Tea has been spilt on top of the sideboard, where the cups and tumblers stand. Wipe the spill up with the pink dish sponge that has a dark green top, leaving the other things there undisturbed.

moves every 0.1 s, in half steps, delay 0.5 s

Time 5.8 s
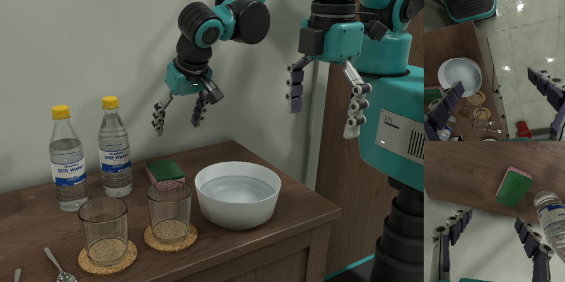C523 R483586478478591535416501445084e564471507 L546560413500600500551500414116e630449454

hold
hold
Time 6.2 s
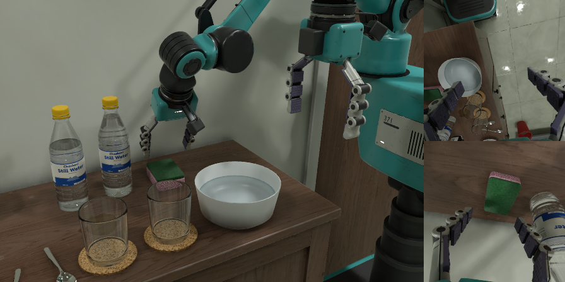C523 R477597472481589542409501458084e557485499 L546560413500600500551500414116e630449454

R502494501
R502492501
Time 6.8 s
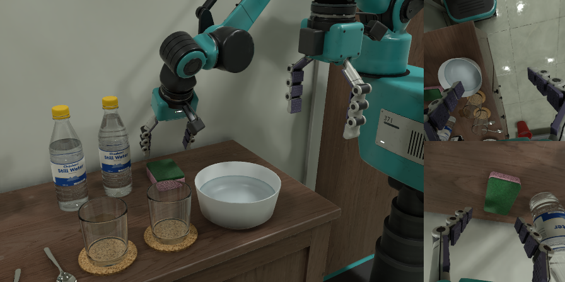C523 R477597472481589541409500458084e557485500 L546560414500600500551500414116e630449454

R493540497
R492560499
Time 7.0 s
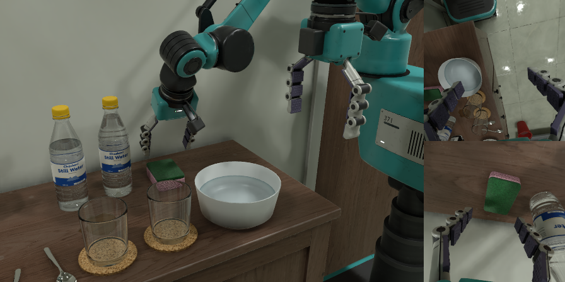C523 R477596472481589541409500458084e557485500 L546560414500600500551500414116e630449454

R492568499
R498562499
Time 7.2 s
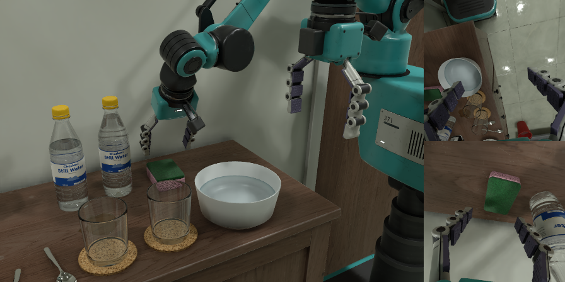C523 R477596472481589541409500458084e557484500 L546560414500600500551500414116e630449454

R500548500
R502526501
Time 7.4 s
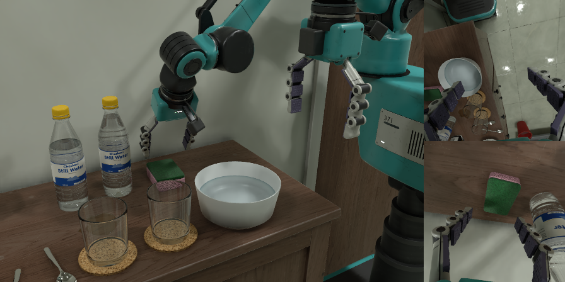C523 R477598472481589541409500458084e557485499 L546560414500600500551500414116e630449454

R502510501
hold
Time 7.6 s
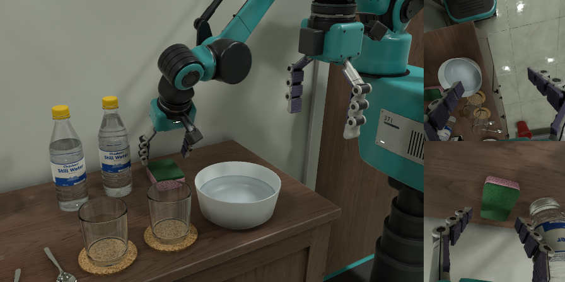C523 R476604472481589541409500458084e555489498 L546560413500600500551500414116e630449454

R502498501500502500472
R502496501
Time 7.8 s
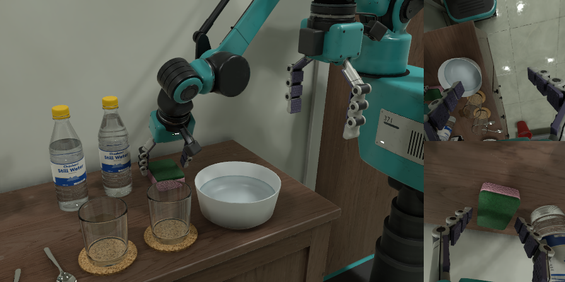C523 R475610472481589541409500458084e554494497 L546560413500600500551500414116e630449454

hold
hold
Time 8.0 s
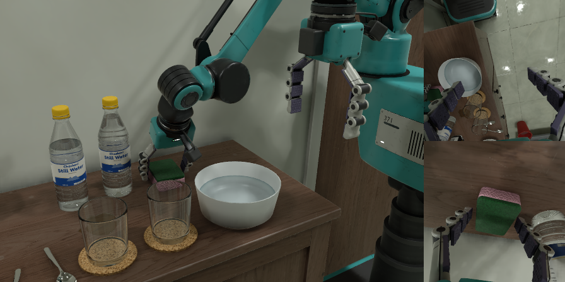C523 R476612472481589541409500458084e553496496 L546560413500600500551500414116e630449454

hold
hold
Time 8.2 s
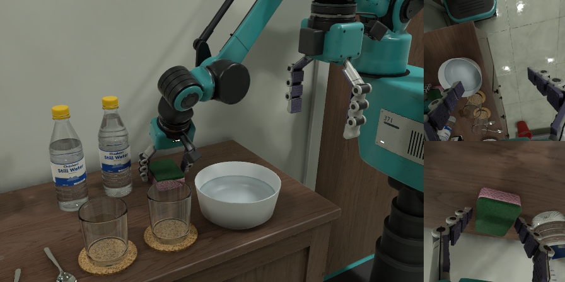C523 R476612472481589541409500458084e553496496 L546560414500600500551500414116e630449454

hold
hold
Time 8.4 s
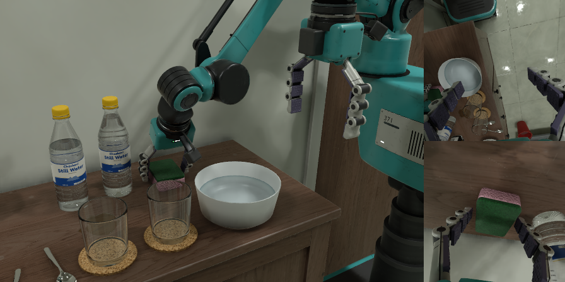C523 R476612472481589542409500459079e553496496 L546560414500600500551500414116e630449454

hold
R503474499500492500500
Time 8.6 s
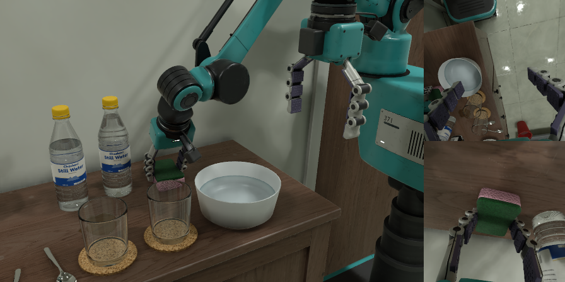C523 R476612472481589542409500459057e553496496 L546560414500600500551500414116e630449454

R505452493500484500500
R509440484500466500500
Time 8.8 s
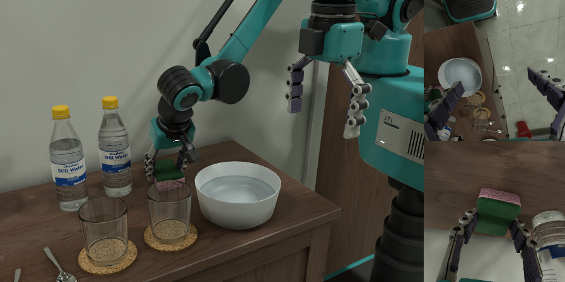C523 R476612472481589542409500459057e553496496 L546560414500600500551500414116e630449454

R514446476499448502500
R517460470499436502500
